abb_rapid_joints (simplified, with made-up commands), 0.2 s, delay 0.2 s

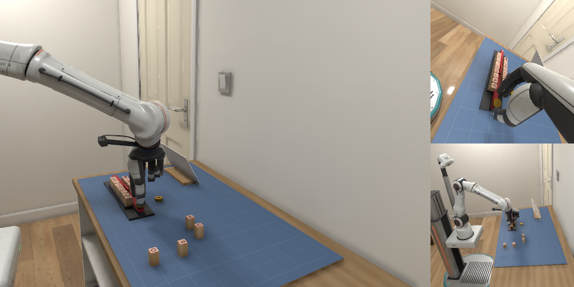R joints 14 10 107 14 86 -136, 525 21 80, 0 0 -100, 14 99 0, 42, tips 21 35 177, 33 98 178, 9 98 178, -14 57 94, -30 55 84. Torso joints 359. Base. Camera 344 -891 489, 41 87 -26, 91 -42 3
MoveAbsJ [13.8,9.6,107.3,14.0,85.8,-136.0], v10, fine, tool0;
g_MoveTo 42.1;
Set_thumb [21.3,34.9,176.7];
Set_index [33.2,98.4,178.3];
Set_middle [9.2,98.1,178.2];
Set_ring [-14.3,57.3,94.0];
Set_little [-30.1,55.3,84.4];
Set_torso [359.1];
Set_base [0.0,0.0,0.0];

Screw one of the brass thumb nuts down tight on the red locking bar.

MoveAbsJ [13.8,10.4,107.8,14.6,84.7,-136.1], v50, fine, tool0;
g_MoveTo 24.4;
Set_thumb [21.3,45.5,176.7];
Set_index [33.2,87.1,178.3];
Set_middle [9.2,86.8,178.2];
Set_ring [-14.4,57.4,93.9];
Set_little [-29.6,55.2,84.4];
Set_base [0.1,0.0,0.0];
